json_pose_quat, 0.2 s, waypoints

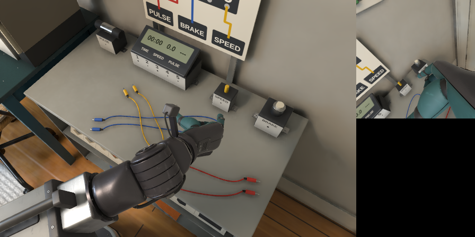R 691 -51 298, 38 76 -53, 78 -57 -26, 64, tips 15 -9 122, 16 102 119, 6 36 87, -9 32 78, -19 32 71. Base. Camera 472 -285 827, 29 42 -86, 79 -61 -3
{"arm": {"position": [0.691, -0.051, 0.298], "rotation": [0.316, -0.806, -0.340, -0.367], "gripper": 0.064, "thumb": [0.015, -0.009, 0.122], "index": [0.016, 0.102, 0.119], "middle": [0.006, 0.036, 0.087], "ring": [-0.009, 0.032, 0.078], "little": [-0.019, 0.032, 0.071]}, "base": [0.000, 0.000, 0.000]}

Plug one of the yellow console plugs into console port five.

{"arm": {"position": [0.685, -0.014, 0.282], "rotation": [0.321, -0.802, -0.362, -0.350], "gripper": 0.052, "thumb": [0.015, 0.000, 0.122], "index": [0.015, 0.094, 0.121], "little": [-0.018, 0.032, 0.072]}}
